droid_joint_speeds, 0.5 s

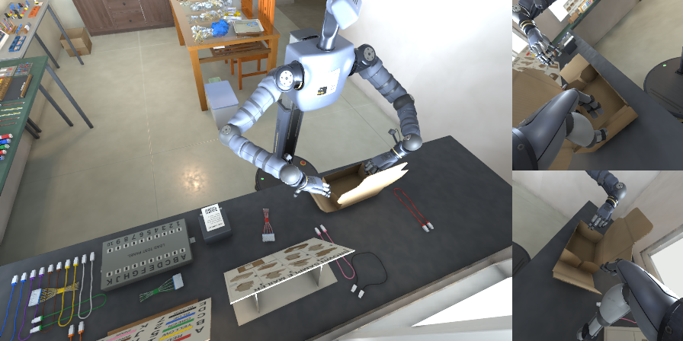R joints 36 63 -39 100 103 -67 -55, 481 -274 155, 2 9 -100, 26 96 10, 96, tips 15 -21 119, 21 113 121, 4 115 121, -13 116 116, -27 108 100. L joints 48 38 -58 93 89 -74 -60, 479 109 94, 1 0 -100, 19 98 0, 26, tips 15 -26 125, 24 -68 126, 6 -67 125, -10 -40 66, -21 -39 59. Torso joints 728. Base. Camera 848 -732 1012, -54 28 -80, 44 90 2

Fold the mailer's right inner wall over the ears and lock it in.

[0.00, 0.00, 0.00, 0.01, -0.01, 0.00, 0.01, 0.00, 0.000, 0.000, 0.000, 0.000, 0.000, 0.000, 0.000, 0.000, 0.000, 0.000, 0.000, 0.000, 0.000, 0.000, 0.000, -0.14, -0.25, -0.13, -0.04, -0.46, 0.35, 0.54, 0.73, 0.000, 0.000, 0.000, 0.000, 0.000, 0.000, 0.000, 0.000, 0.000, 0.000, 0.000, 0.000, 0.000, 0.000, 0.000, 0.000, 0.000, 0.000, 0.000]
